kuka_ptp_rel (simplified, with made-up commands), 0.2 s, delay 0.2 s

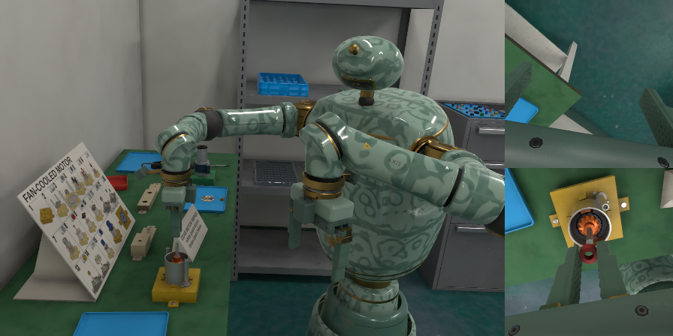R joints 101 19 -85 77 -132 117 49, 583 -92 168, 0 -1 -100, -51 -86 1, 17. L joints 117 58 -86 108 148 -129 98, 480 287 269, 0 0 -100, 0 100 0, 110. Torso joints 233. Base. Camera 946 814 672, -50 -80 -33, -86 51 5

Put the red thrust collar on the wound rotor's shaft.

R: PTP_REL {A1 -0.53, A2 0.14, A3 -0.04, A4 0.21, A5 -0.17, A6 -0.46, A7 0.29}
R: GRIP(13.2)
